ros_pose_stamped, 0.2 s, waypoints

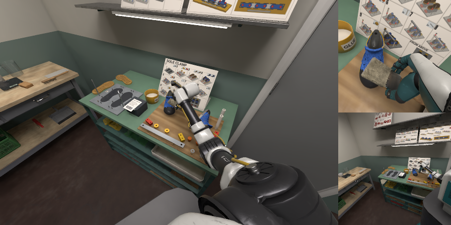R 574 -415 103, 17 34 -93, 60 -78 -17, 45, tips 15 16 124, 24 76 126, 6 76 125, -10 43 56, -22 42 51. Base. Head -30 45. Camera 65 -46 670, 61 -35 -71, -50 -87 0
pose: {position: {x: 0.5742, y: -0.4148, z: 0.1027}, orientation: {x: -0.934, y: -0.301, z: -0.136, w: 0.136}}
gripper: {position: 0.0449}
thumb: {thumb_x: 0.0146, thumb_y: 0.0160, thumb_z: 0.1244}
index: {index_x: 0.0241, index_y: 0.0757, index_z: 0.1256}
middle: {middle_x: 0.0062, middle_y: 0.0762, middle_z: 0.1253}
ring: {ring_x: -0.0101, ring_y: 0.0426, ring_z: 0.0560}
little: {little_x: -0.0219, little_y: 0.0418, little_z: 0.0505}
base: {forward: 0.0000, left: 0.0000, turn_left: 0.000}
head: {pan: -0.524, tilt: 0.785}

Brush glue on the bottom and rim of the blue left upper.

pose: {position: {x: 0.5798, y: -0.4128, z: 0.1007}, orientation: {x: -0.972, y: -0.134, z: -0.142, w: 0.127}}
gripper: {position: 0.0300}
thumb: {thumb_x: 0.0180, thumb_y: 0.0472, thumb_z: 0.1162}
index: {index_x: 0.0224, index_y: 0.0599, index_z: 0.1224}
middle: {middle_x: 0.0060, middle_y: 0.0612, middle_z: 0.1209}
ring: {ring_x: -0.0106, ring_y: 0.0421, ring_z: 0.0566}
little: {little_x: -0.0211, little_y: 0.0410, little_z: 0.0512}
head: {pan: -0.522, tilt: 0.784}
